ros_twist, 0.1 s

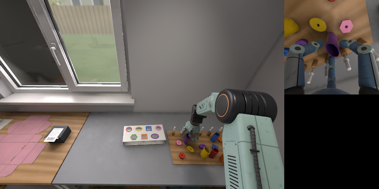R 532 -109 91, -1 1 -100, 86 51 0, 45, tips 0 -30 146, 26 15 147, -27 16 147. Base. Camera 57 213 799, 81 3 -58, 4 -100 0

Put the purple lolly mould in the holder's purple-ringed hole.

twist: {linear: {x: -0.004, y: 0.000, z: -0.010}, angular: {x: 0.00, y: 0.00, z: 0.00}}
gripper: {position: 0.037}
thumb: {thumb_x: 0.000, thumb_y: 0.019, thumb_z: 0.000}
index: {index_x: -0.013, index_y: -0.007, index_z: 0.000}
middle: {middle_x: 0.013, middle_y: -0.007, middle_z: 0.000}
cmd_vel: {linear: {x: 0.000, y: 0.000}, angular: {z: 0.00}}
